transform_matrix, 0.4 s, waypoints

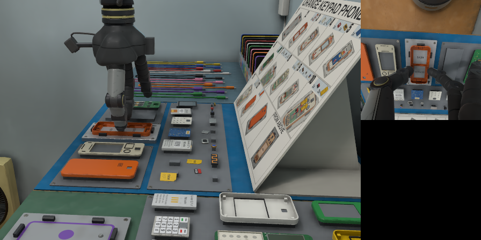R 703 -89 42, 0 0 -100, -1 100 0, 34, tips 0 -30 176, 30 121 160, 0 27 178, -30 121 160. Camera 866 -776 293, -7 93 -35, 100 7 0
matrix: -1.000 -0.008 0.005 0.703 -0.008 1.000 -0.001 -0.089 -0.005 -0.001 -1.000 0.042; gripper: 0.034; thumb: 0.000 -0.030 0.176; index: 0.030 0.121 0.160; middle: 0.000 0.027 0.178; ring: -0.030 0.121 0.160

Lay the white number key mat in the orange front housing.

matrix: -1.000 -0.008 0.005 0.703 -0.008 1.000 -0.001 -0.088 -0.005 -0.001 -1.000 0.057; gripper: 0.033; thumb: 0.000 -0.029 0.176; index: 0.030 0.126 0.156; middle: 0.000 0.026 0.178; ring: -0.030 0.126 0.156
